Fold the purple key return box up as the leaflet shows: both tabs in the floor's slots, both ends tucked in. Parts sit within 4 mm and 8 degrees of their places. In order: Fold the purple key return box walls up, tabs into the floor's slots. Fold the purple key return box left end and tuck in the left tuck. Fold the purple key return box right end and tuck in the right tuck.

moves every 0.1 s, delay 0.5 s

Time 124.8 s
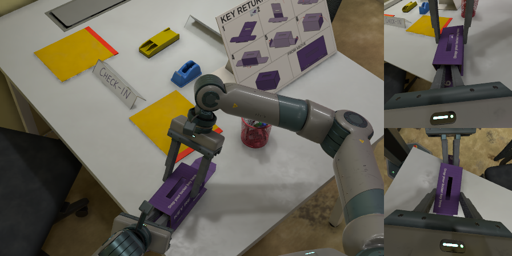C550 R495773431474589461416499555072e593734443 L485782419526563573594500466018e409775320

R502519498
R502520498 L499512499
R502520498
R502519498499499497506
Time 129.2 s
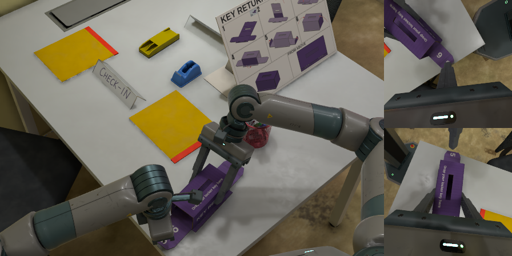C550 R512777430468588466423497564072e615735438 L486775398502599512520511403000e409725356

R518499496500504500500 L504501496494519514500e534468520
R517499497500503500500 L505501497493519514500e535471519
R517499496500503500500 L504501498493518514500e538472518
R517499497500503500500 L505501498494518514500e539475517
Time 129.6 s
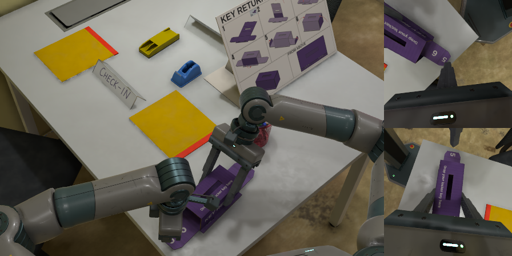C550 R517777430467588467426498568072e621734436 L488775397489599504498504400000e417712364

R517499497500504500500 L505501498494518513500e537474514
R514498497 L504505498495515511500e535479512
R510499497500503500500 L503511499496512508500e527487509
R506499498 L502516499
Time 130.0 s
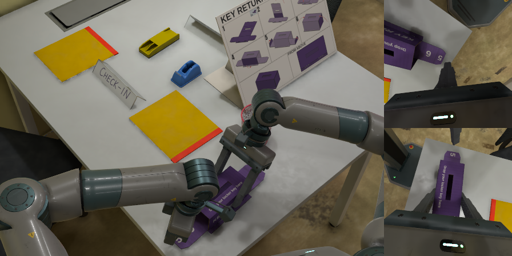C550 R523777429466588468429498571072e628732434 L489776396475597501479496402000e427700371

L501517500
L501514499
L500509499
L500505499
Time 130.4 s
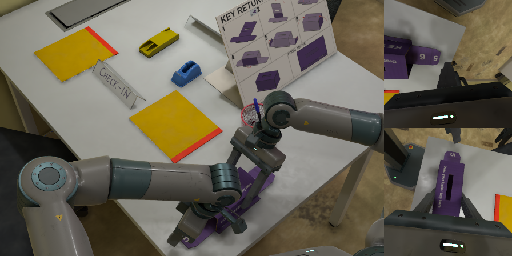C550 R529777428464588470432498574072e635731431 L491777396459591501459483410000e440691376

hold
hold
hold
hold
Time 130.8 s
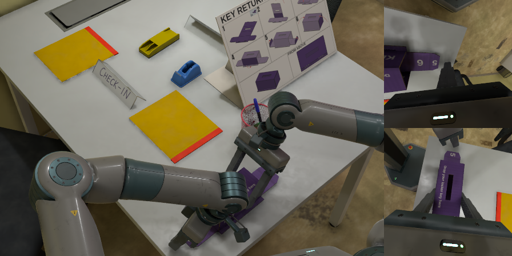C550 R530777428464588470433498575072e636730430 L492782396456590502455479413000e444692378

R499499498
hold
R498499498 L500500499500500500500
R499499498
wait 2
R500499499
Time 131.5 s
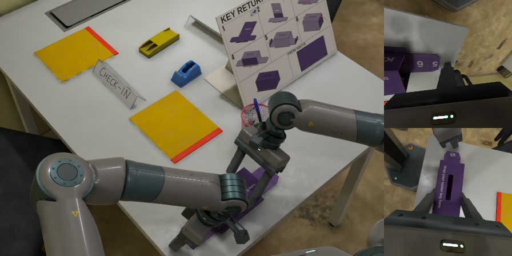C550 R530777428464588470433498575072e637730430 L492783396456590502455479413000e444693378

hold
R500497499
R500495499
R500493499
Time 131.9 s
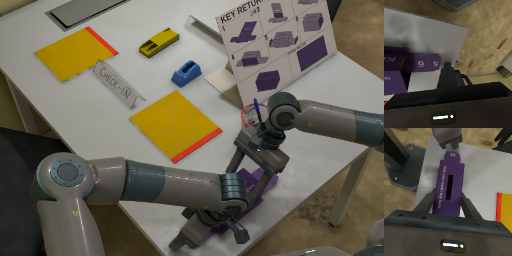C550 R530777428464588470433498575072e636731430 L492783396455590502455479413000e444693378

R499493499
hold
hold
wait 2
L505499502500499500500
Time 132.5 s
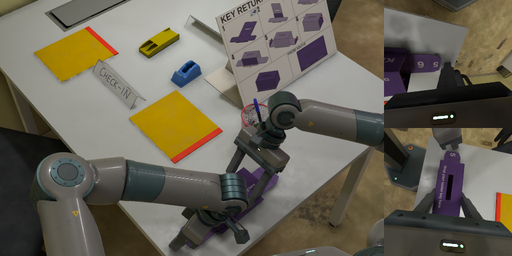C550 R530776428464588470433498575072e636730430 L492783396455589502455479413000e445693378

R500499499 L509498505
L511498507500498500500
L510497506
R500502499 L506498504
R498505498 L505498503
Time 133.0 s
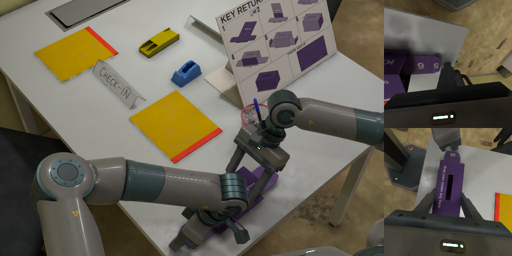C550 R530775428464588470433498575072e636730430 L492783396455589502455479413000e445693378

R498508497
R498509497 L504498502
L503494501502501499500
R498505496 L504490502503501497500
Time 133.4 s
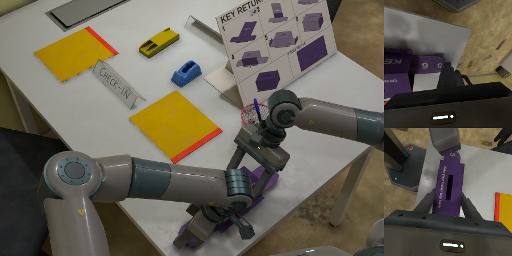C550 R531775428464589471433498575072e636730430 L495783398455589500457478413000e448693379

R498504496 L506489504505500495500
L508491506506500492500
L510494508508500490500
L511497509509500489500
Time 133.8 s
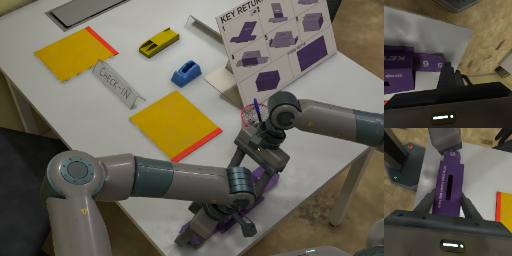C550 R531777428464589471433497575072e637730430 L495783399455589500457478412000e449693379

L512499509510500489500
L509499507509500490500
L507495504507500493500
L505491503
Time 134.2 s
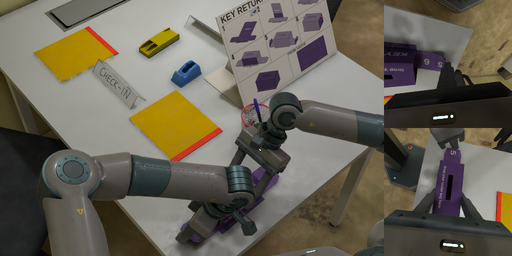C550 R531778429463588471433497574072e637731429 L496780399458591503456483412000e447691378

L505487503
L506485505
L508485506
L509485507
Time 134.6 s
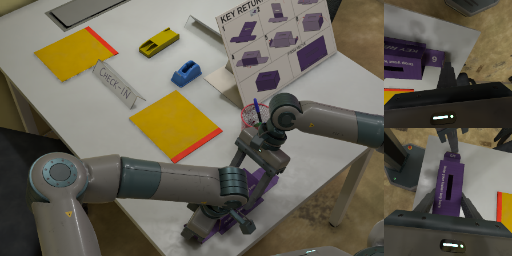C550 R531778428463588470433497575072e637731429 L500779403468594513455497411000e442692377

L510487508
L511489508
L508492506
hold
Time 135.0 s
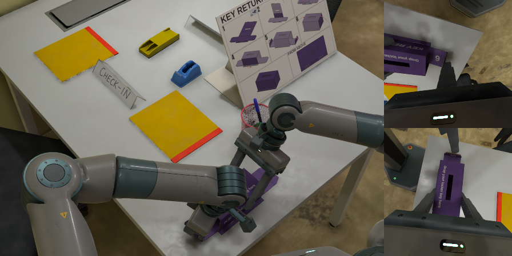C550 R530778428463588470433497575072e637731429 L501776404471594516455501411000e441690376

hold
hold
hold
L503500503500500499500
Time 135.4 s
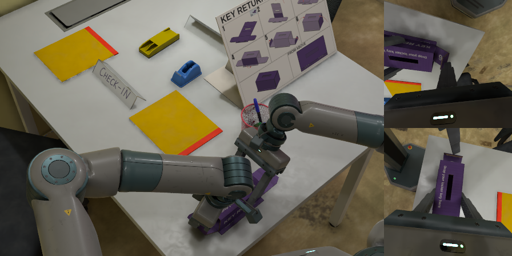C550 R530778428463588470433497575072e637731429 L504772407471594516455501411000e444688377

L506499507500501499500
L508499509
L508499509
L507499507
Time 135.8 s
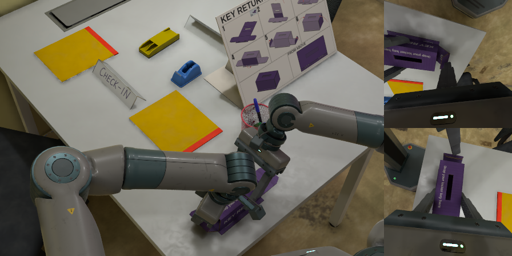C550 R530778428463588470433497575072e637731429 L505771408471594516455501411000e445687377

L506498506
L505498505
L505499505
hold
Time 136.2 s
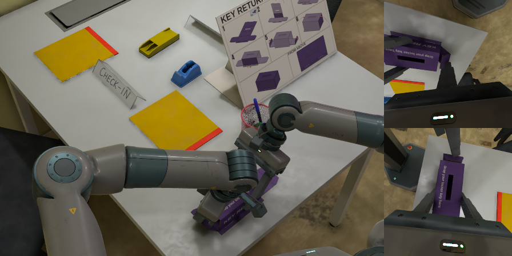C550 R530778428463588471434497575072e637731429 L507771409472595516454501411000e446687377

L502500502
hold
hold
L500496500
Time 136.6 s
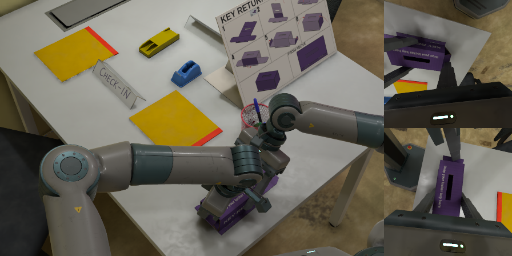C550 R530778428463588471434497575072e637731429 L509770411472595516454501411000e449687378

L499492499
L495490496
L491491492
L486497488
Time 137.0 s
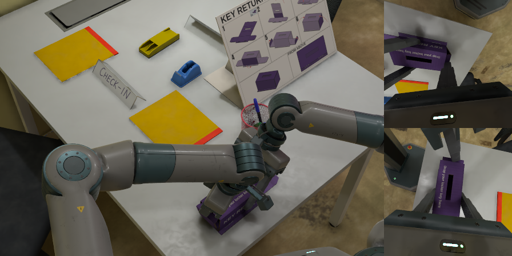C550 R530778428463588471434497575072e637731429 L510770412472595515454501411000e450687379

L484503486
L488510489499500501500
L495514494
L503513502498500502500
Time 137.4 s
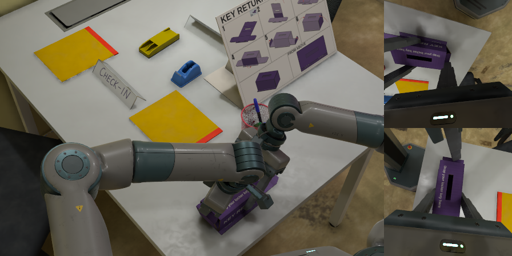C550 R530778428463588471434497575072e637731429 L510768412472595516454501411000e449686378

L509509507498500502500
L512504510498500503500
L513501510498500502500
L512500509
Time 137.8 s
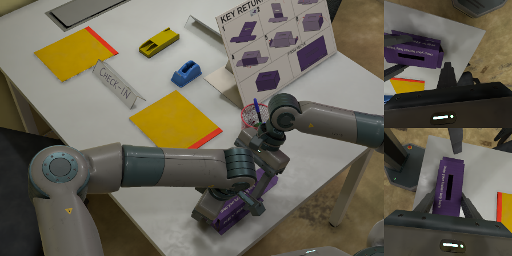C550 R530778428463588471434497575072e637731430 L505769408472595516454501411000e444686377

L512500509500500500500
hold
L508500506
hold
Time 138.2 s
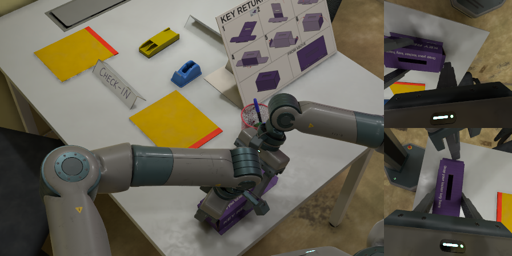C550 R530778428463588471434497575072e637731430 L508772410469594513454497411000e449688378

hold
hold
L499500498503500496500
R497502497500500500510 L496500495507500492500
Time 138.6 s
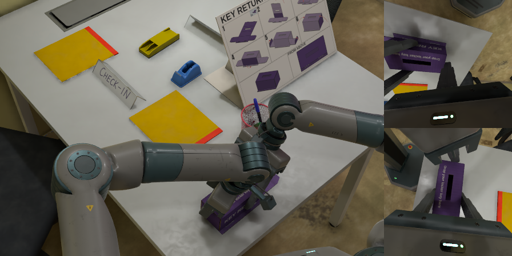C550 R531778428464588471434498575072e637731430 L510772413467594512454495411000e453689380

R498501498500500500503 L490501491511499487500
R499501500500500500516 L486501487513498484500
R503497503 L488500488510493483500
R505495504 L494500490506488483510
R508494506 L500502495502484483500
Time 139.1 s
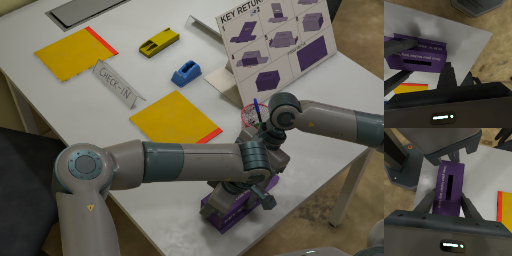C550 R531778428464588471434498575072e637731430 L511772413468594512454496411000e453689380

R508493506 L502503497500482483512
R508492507 L502503499499482483500
R508492506500500500503 L502502498499481483510
R508492507 L502502499499481483500
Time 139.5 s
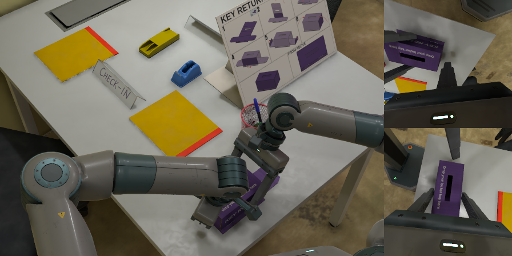C550 R530779429464588470434498575090e637731430 L507773410482596524457514411000e438690375

R508492506 L503502499499481483510
R508492506 L503501499499482482500
R508493506 L503501499499482482511e477522485
R508493506 L502501500500482483500
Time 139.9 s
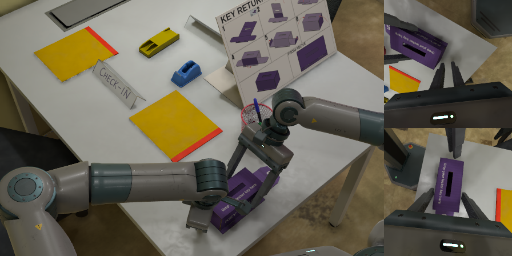C550 R533777431464588470434498575090e638730429 L507774409496597523478522405021e429696371

R508493506 L502501500500481483510
R509492506 L502502500499481483500
R509492507 L503501500499481483510
R508492507 L502501501499481483500
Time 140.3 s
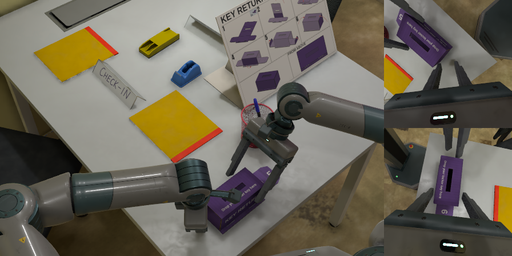C550 R536774433464588470434498575093e640728428 L508774409510597523503523403041e421703367

R508493507 L502501500499482483511
R508493506 L502500501500482483500
R508493506 L502500501500482483510
R508493506502501499500 L506501504500483484500
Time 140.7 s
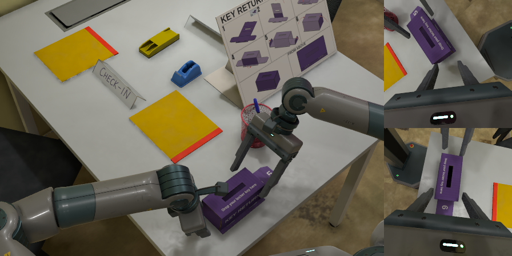C550 R539772436464588470434498575093e642727427 L509775409524594526528519406062e414711362

R509494508504502498496 L510503509499485486507
R510496509507505496500 L520507517499490491500
R511498510510508495489 L528509525500495495500e525514519
R511499511512510494500 L534511529e532509526
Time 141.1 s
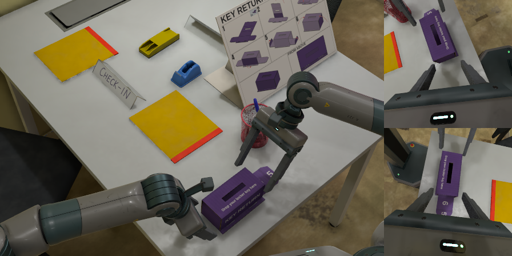C550 R541770438464588470434498575093e643725427 L510775410535588531550510414083e408720356

R511499511513511493490 L533511528
R511499511512510493500 L524507520
R510500510511509493491 L514504511501500500484
R510501509511509494500
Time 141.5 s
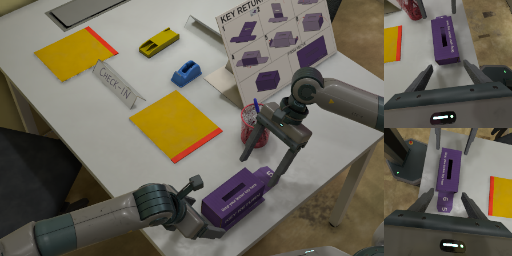C550 R544768441465590474435496576089e645724426 L513777413543582537565500424100e407729353

R509500509511509494492 L501499500501499500484
R511499511513510493500 L499494499
R512497514515511492486 L499491498500499500492
R514500517517512491500 L499489499500498500500
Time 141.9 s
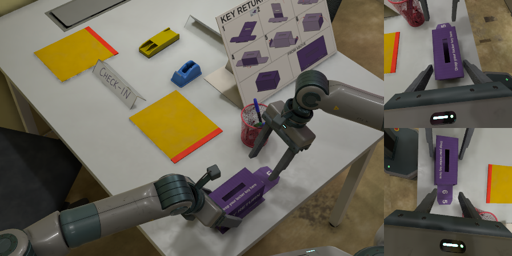C550 R548769445469595491444490582069e647722425 L523780422544582538566499425100e417732361

R513504519519512490474 L499492499500497500500
R513512521520512490500 L498494499500496500500
R511519521520512490488 L498497499500496500500
R509525518517510491500e487513507 L498498499500496500500
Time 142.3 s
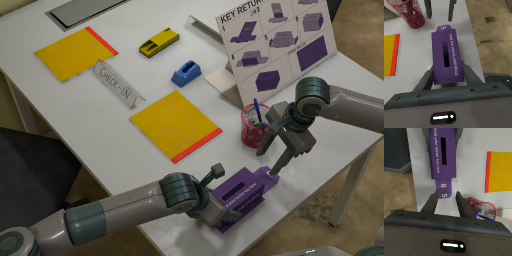C550 R551769449476597505452483586052e648721424 L525780423543581539567500426073e418732362

R506527513513508493500
R503526507509505496500 L499499499
R502523502
R501517499
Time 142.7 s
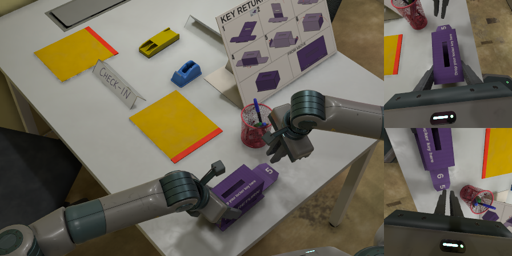C550 R556770455488595528461470587012e646721425 L524778423542581540569500427072e418731362

R500510499
hold
hold
hold
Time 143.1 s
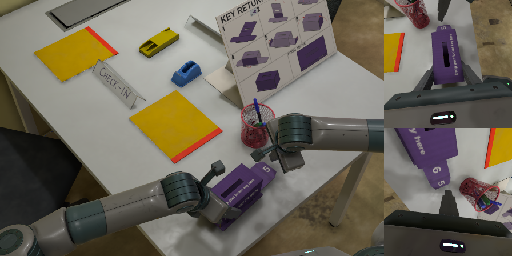C550 R558778460499591542467460585000e643726427 L524778423541582541571499430072e419731362

hold
hold
L499499499
hold
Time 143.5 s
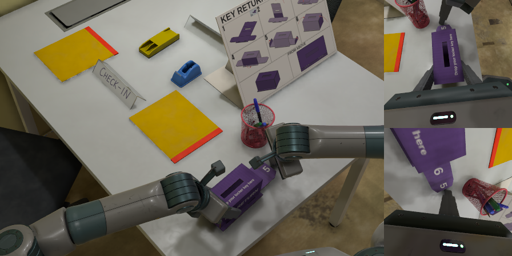C550 R559783461500589546468457584000e643728427 L524778423541582541571500430072e419731362

hold
R498500496499501499500
R497498492
R495497490499501500500
R493497489 L500499498
R495497492 L500502498
R496498495 L500505498
R497498496500500500500 L500508499
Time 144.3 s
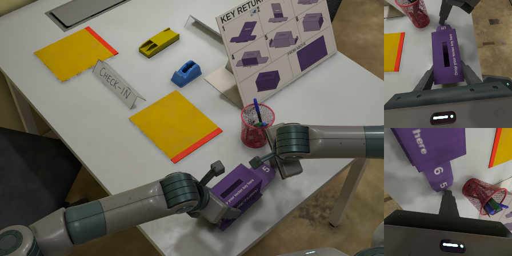C550 R559783461500589545468457584000e643728427 L524778423541582541571500430072e418731362

R497498496 L500509500
R497494496499500501500
R497490496498500502500 L501503500
R495489494496500504500
